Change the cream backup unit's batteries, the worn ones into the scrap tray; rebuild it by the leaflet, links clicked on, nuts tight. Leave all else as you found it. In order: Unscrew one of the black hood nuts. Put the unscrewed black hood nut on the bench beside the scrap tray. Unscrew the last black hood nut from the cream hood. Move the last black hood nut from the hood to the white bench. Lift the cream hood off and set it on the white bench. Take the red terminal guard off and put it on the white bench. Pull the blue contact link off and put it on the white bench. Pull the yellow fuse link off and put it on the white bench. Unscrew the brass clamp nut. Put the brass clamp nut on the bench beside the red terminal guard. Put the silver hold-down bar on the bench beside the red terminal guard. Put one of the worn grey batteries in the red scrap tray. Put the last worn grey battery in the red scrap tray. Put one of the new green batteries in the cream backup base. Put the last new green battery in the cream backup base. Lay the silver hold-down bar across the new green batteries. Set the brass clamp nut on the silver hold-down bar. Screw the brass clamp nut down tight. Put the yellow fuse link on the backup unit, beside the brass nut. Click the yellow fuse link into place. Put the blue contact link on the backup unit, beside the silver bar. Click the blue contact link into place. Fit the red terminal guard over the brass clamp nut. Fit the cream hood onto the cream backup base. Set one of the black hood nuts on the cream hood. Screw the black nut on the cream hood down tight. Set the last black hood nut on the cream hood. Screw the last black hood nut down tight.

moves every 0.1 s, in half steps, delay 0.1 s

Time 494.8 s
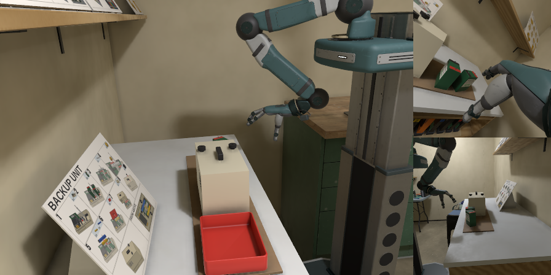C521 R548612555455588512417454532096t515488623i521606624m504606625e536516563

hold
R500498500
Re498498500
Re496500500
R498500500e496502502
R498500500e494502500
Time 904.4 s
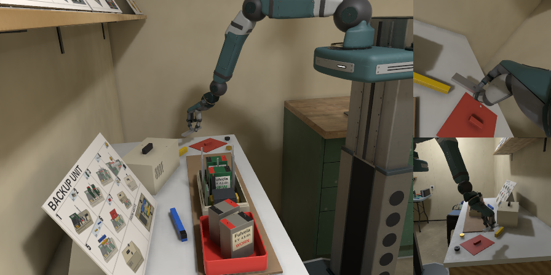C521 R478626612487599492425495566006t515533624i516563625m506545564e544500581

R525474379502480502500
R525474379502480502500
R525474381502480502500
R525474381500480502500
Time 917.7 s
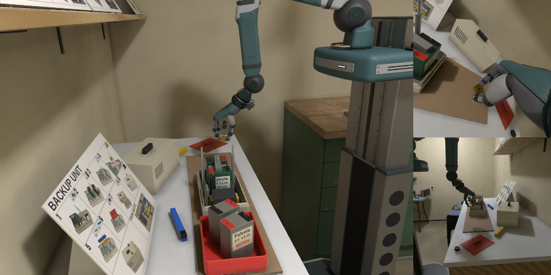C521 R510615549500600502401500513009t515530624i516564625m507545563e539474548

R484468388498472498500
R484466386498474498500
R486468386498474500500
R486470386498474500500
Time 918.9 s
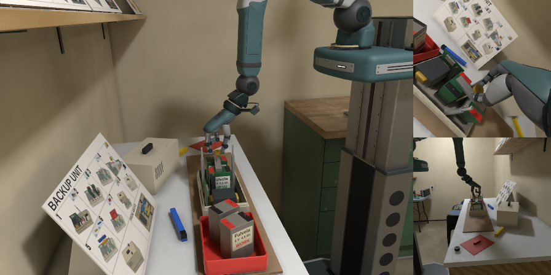C521 R503609502500600500403500474009t515530624i516564625m507545563e543469517

hold
hold
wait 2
R500502502
R502506504
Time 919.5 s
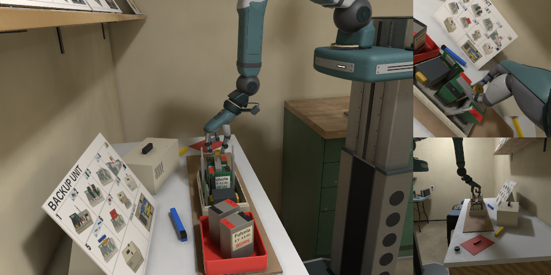C521 R503609502500600500403500474009t515530624i516564625m507545563e543469516

R502508504502498500500
R500510502
R500510500
R500510500
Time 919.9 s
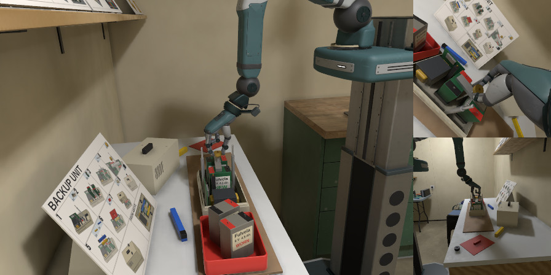C521 R503611502500600501404500473009t515530624i516564625m507545563e543471517

R500508500
R500510500
R500510500
R500510500
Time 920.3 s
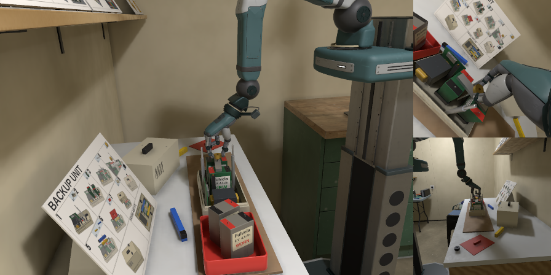C521 R503613502500600501404500473009t516531624i516564625m507545563e542473516

R502506502
R502504502
R500500500
hold
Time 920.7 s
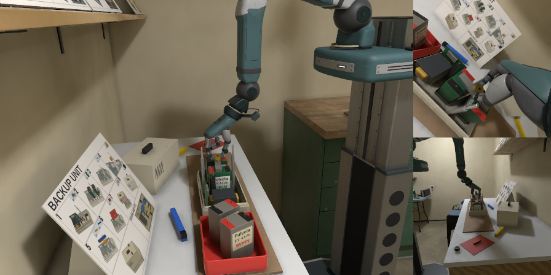C521 R503614502500600501404500473009t516531624i516565625m507545563e541474516

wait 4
Rt501506498i501494498m500500501
Rt500496500i500504500m500500502
Rt498496500i501505500m500500503
Rt493497500i506503500m500500503
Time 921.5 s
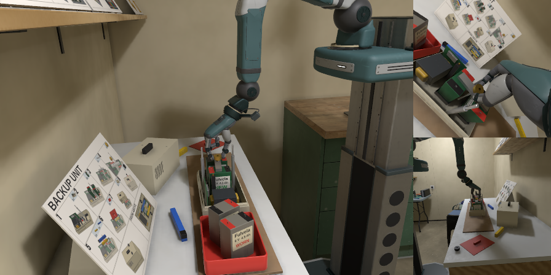C521 R503614502500600501404500473012t516529624i516567625m507545564e541474516

Rt488502500i512498500
Rt486506500i513494500m500500502
Rt490508500i509493500
Rt499509500i502491499m500500502
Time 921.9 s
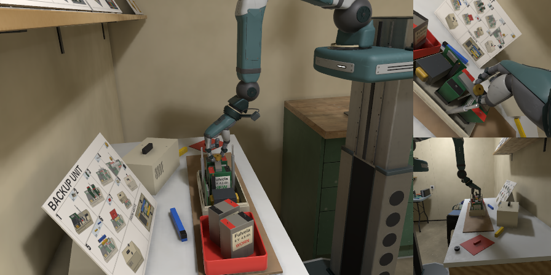C521 R503614502500600501404500473009t502531624i529565625m507545567e541474516

Rt507512499i496489498
Rt510512498i493487496
Rt511507499i494491497
hold
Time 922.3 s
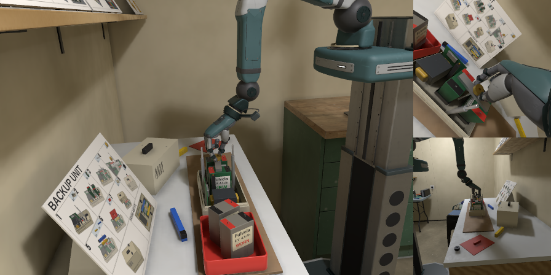C521 R503614502500600501404500473000t503538624i529559625m507545568e541474516

Rt511507498i494491496
Rt511508497i494491496
Rt512509497i493491496m500500501
Rt512510496i494490496
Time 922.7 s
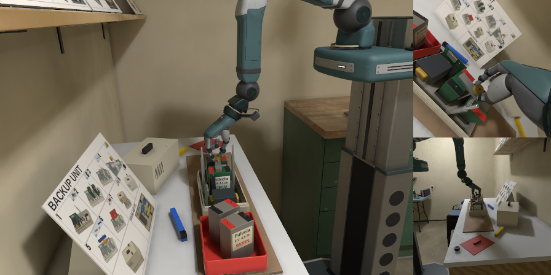C521 R503614502500600501404500473004t506534624i524562625m507545568e541474516

Rt512511496i495489496
Rt511513496i496488496
hold
Rt504500500i498501500
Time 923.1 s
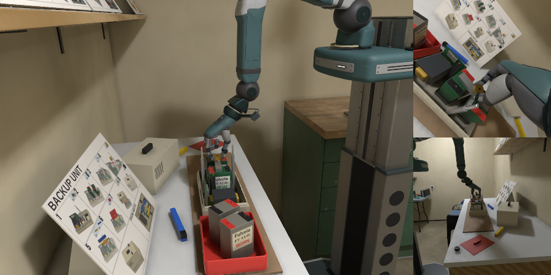C521 R503614502500600501404500473009t514530624i517564625m507545569e541474516

Rt502497499i498504500
Rt501496499i499504500
Rt496497500i503503500
Rt489500500i510500500
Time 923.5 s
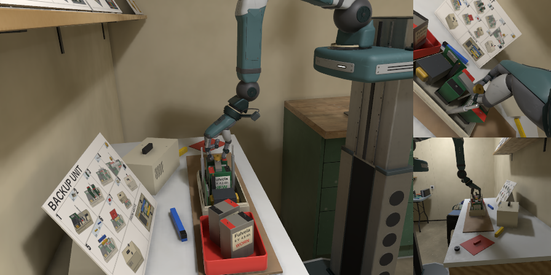C521 R503614502500600501404500473014t517527624i515568625m507545569e541474516

Rt485505500i515495500
Rt487508500i513493500
Rt494509500i505492499
Rt503511499i497490498
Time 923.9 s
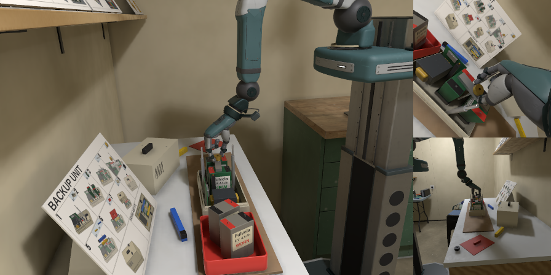C521 R503614502500600501404500473007t501532624i531563625m507545569e541474516

Rt509513498i493487496
Rt512508499i494490497
hold
Ri495491497
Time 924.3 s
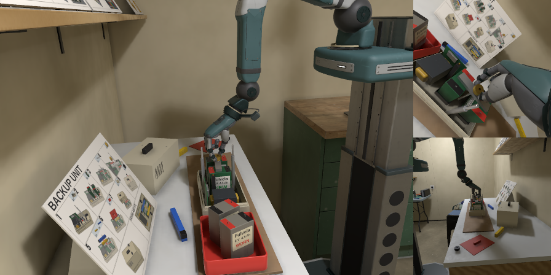C521 R503614502500600501404500473001t503536624i528560625m507545569e541474516

Rt511508497i494491496
Rt512509497i493490496
Rt512510496i493490496
Rt512511496i494489496
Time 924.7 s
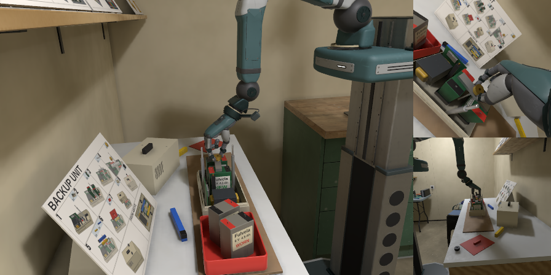C521 R503614502500600501404500473006t507533624i523563625m507545569e541474516

Rt512513496i495488496
hold
Rt505500500i498500500
Rt503498500i499503500
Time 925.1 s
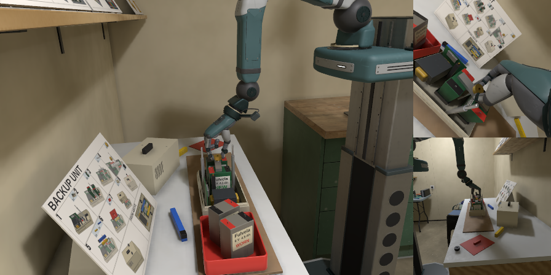C521 R503614502500600501404500473009t514531624i515565625m507545569e541474516

Rt503496500i500504500
Rt500497499i502503499
Rt493499499i508501499
Rt486503500i513497500
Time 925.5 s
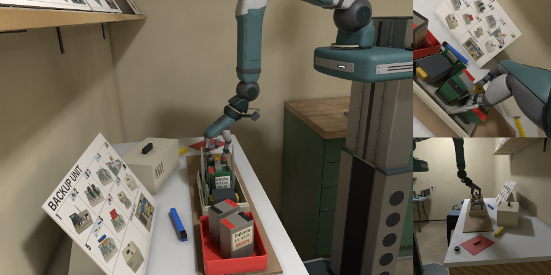C521 R503614502500600501404500473015t516527624i516569625m507545569e541474516

Rt485507500i514494500
Rt491508500i508492500
Rt500510499i500491499
Rt507512499i494488498
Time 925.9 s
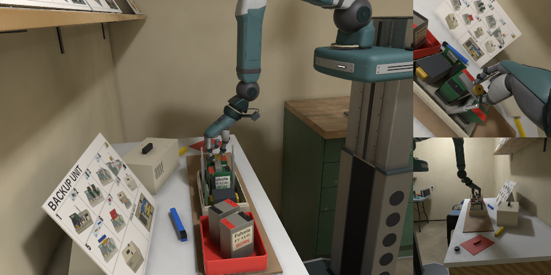C521 R503614502500600501404500473005t501533624i531562625m507545569e541474516

Rt510513498i493487496
Rt511508499i494490497
hold
Rt512507498i494490496
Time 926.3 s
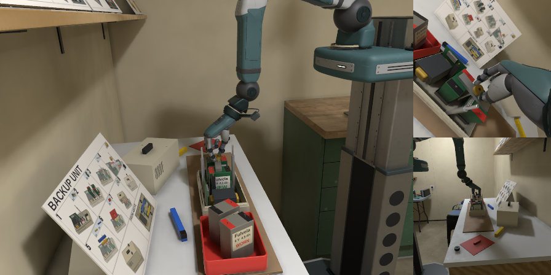C521 R503614502500600501404500473002t503536624i528561626m507545569e541474516

R502500502t512509497i494490495
Rt512510496i493490495
Rt512511496i494489495
Ri494487496
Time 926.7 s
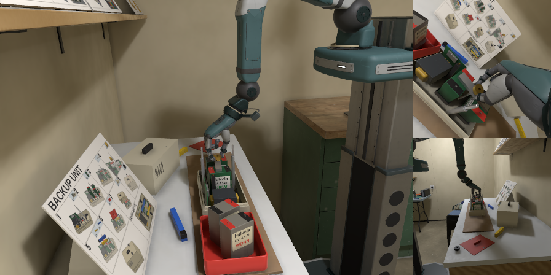C521 R503614502500600501404500473007t510532624i522564625m507545569e541474516

Rt509513496
hold
Rt502498500i499501500
Rt501495500i500504500
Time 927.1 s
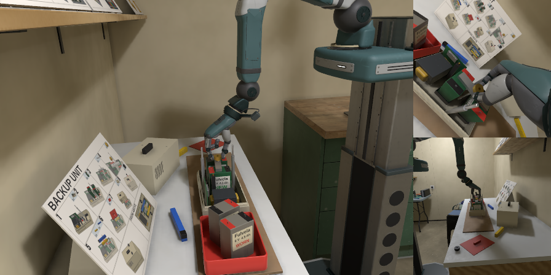C521 R503614502500600501404500473009t517531624i515565625m507545569e541474516

Rt499495500
Rt494497499i505502499
Rt488501500i511498500
Rt484506500i514495500
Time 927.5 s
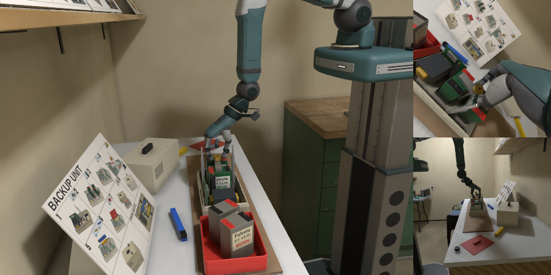C521 R503614502500600501404500473015t514526624i518569625m507545569e541474516

Rt488508500i511493500
Rt497509499i504492499
Rt506512499i497489498
Rt510513498i493487497
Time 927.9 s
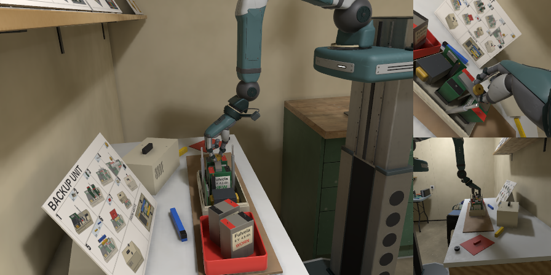C521 R503614502500600501404500473003t501535624i530561625m507545569e541474516

Rt510507499i494490497
Rt510507499i494491497
Rt510507498
Rt511508498i494490496
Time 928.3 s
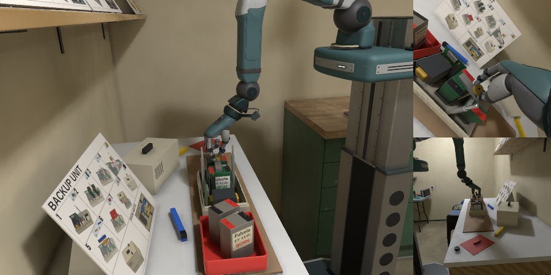C521 R503614502500600501404500473002t505536624i527561626m507545569e541474516

Rt511509497i493490496
Rt512510496i493490495
Rt512511496i494489495
Ri496487496
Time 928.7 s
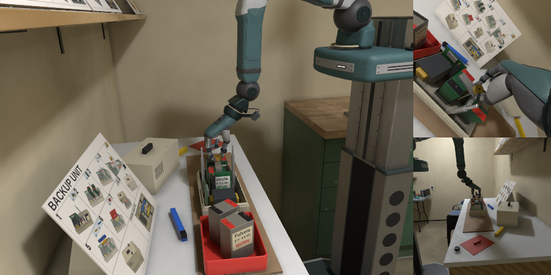C521 R503614502500600501404500473007t510532624i520564625m507545569e541474516

Rt509513495i498487496
Rt504500500i498500500
Rt502497500i499503500
Rt501496500i499504500
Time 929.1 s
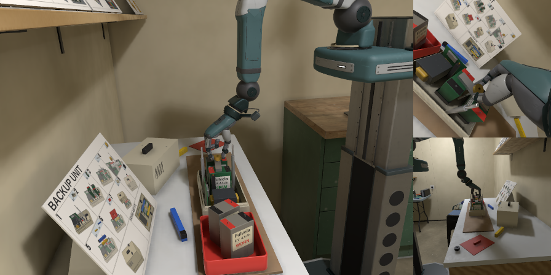C521 R503614502500600501404500473010t517530624i515566625m507545569e541474516

Rt497497499i502503499
Rt490499499i508500499
Rt485504500i513496500
Rt485507500i513493500
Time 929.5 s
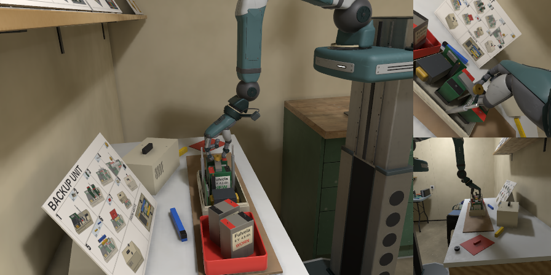C521 R503614502500600501404500473014t511527624i521568625m507545569e541474516

Rt493508500i508492500
Rt502510499i499490498
Rt509513498i494488497
Rt510512498i493487496
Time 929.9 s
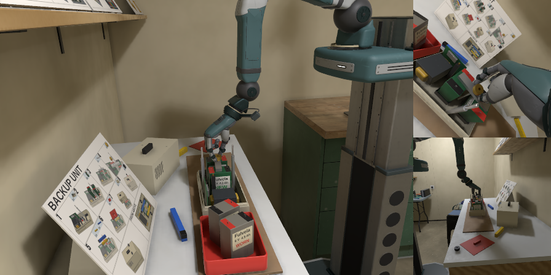C521 R503614502500600501404500473001t502536624i530560625m507545569e541474516

Rt510507499i494490497
Rt510507499
Rt511507498i494490496
Rt511508497i493490496
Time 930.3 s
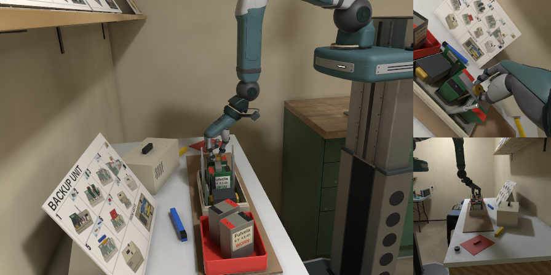C521 R503614502500600501404500473002t504535624i527561625m507545569e541474516

Rt512509497i493490496
Rt512511496i493489495
Rt512512496
Ri497487496
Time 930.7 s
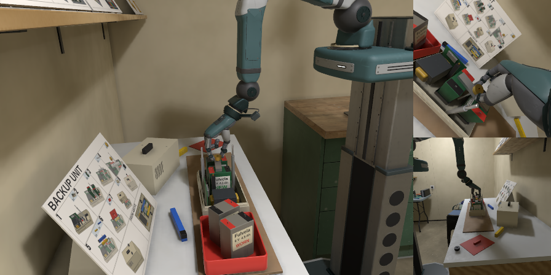C521 R503614502500600501404500473008t511532624i519565625m507545569e541474516

Rt508514496
Rt503498500i498502500
Rt502495500i499504500
Rt500495500i501504500
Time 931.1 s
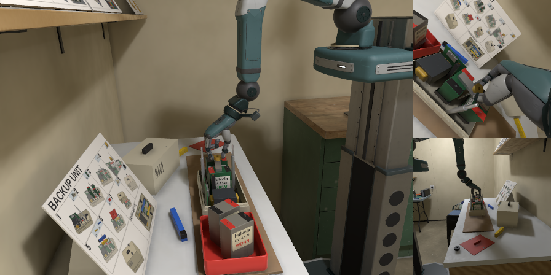C521 R503614502500600501404500473011t516530624i515567625m507545569e541474516

Rt494498500i506501500
Rt487502500i512497500
Rt485506500i514494500
Rt489508499i510493499
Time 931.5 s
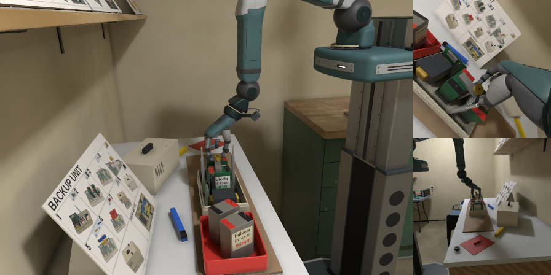C521 R503614502500600501404500473013t507528624i524567625m507545569e541474516

Rt498510499i502491499
Rt507512499i496488498
Rt510513498i493486496
Rt511507500i494490497
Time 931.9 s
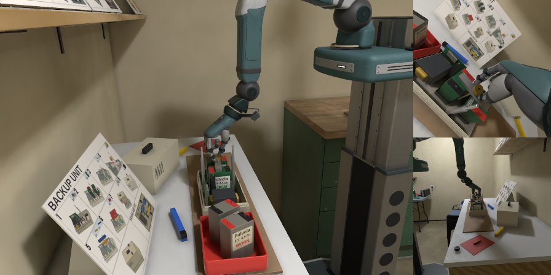C521 R503614502500600501404500473000t502537624i530560625m507545569e541474516

Rt511507499i494490496
Rt511507498i494490496
Rt511508497i493490495
Rt511509496i493489495
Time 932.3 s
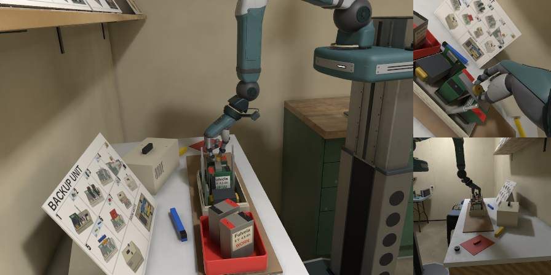C521 R503614502500600501404500473003t506535624i527562626m507545569e541473516

Rt511510496i493489495
Rt511511496i495488496
Rt510512496i496487496
Rt508513496
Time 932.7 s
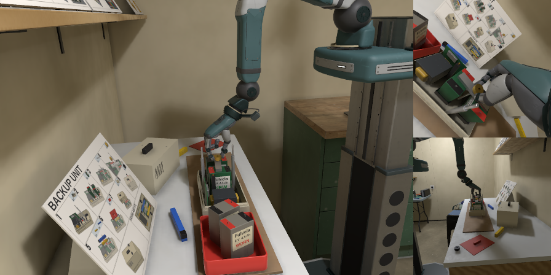C521 R503614502500600501404500473008t513532624i518565625m507545569e541474516

Rt503499500i498500500
Rt501496500i499503500
Rt500495500i499504500
Rt496497500i504502500
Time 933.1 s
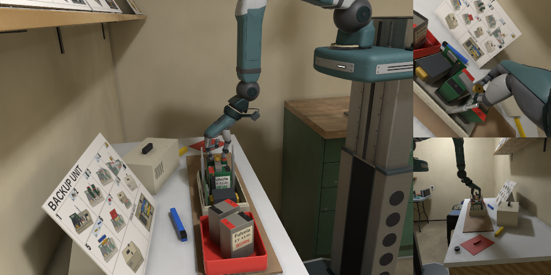C521 R503614502500600501404500473012t517529624i515567625m507545569e541474516

Rt489500500i510499500
Rt485505500i515495500
Rt487507500i513493500
Rt494509499i505492499
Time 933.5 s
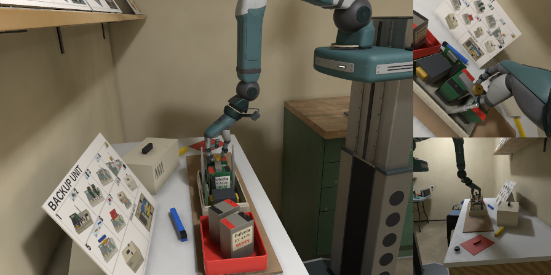C521 R503614502500600501404500473011t504529624i527566625m507545569e541474516

Rt503511499i497490498
Rt509513498i493487496
Rt511508499i494490497
hold
